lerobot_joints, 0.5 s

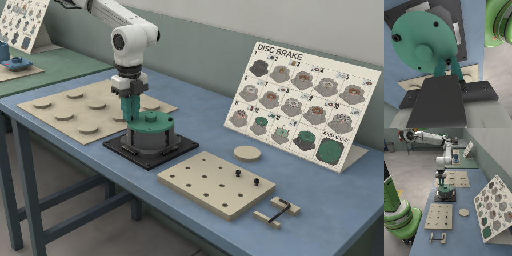R joints -39 79 116 122 -67 -75 7, 608 -112 98, 0 0 -100, -100 9 0, 18. Torso joints 565. Base. Camera -156 -1061 641, 66 61 -43, 69 -73 3
{"j1.pos": -39.4, "j2.pos": 79.0, "j3.pos": 115.9, "j4.pos": 122.0, "j5.pos": -66.5, "j6.pos": -74.6, "j7.pos": 7.1, "grip.pos": 19, "t1.pos": 565.1, "forward.pos": 0.0, "left.pos": 0.0, "turn_left.pos": 0.0}

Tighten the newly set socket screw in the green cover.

{"j1.pos": -45.6, "j2.pos": 67.5, "j3.pos": 109.3, "j4.pos": 122.6, "j5.pos": -60.8, "j6.pos": -87.1, "j7.pos": -50.6, "grip.pos": 19, "t1.pos": 565.3, "forward.pos": 0.0, "left.pos": 0.0, "turn_left.pos": 0.0}
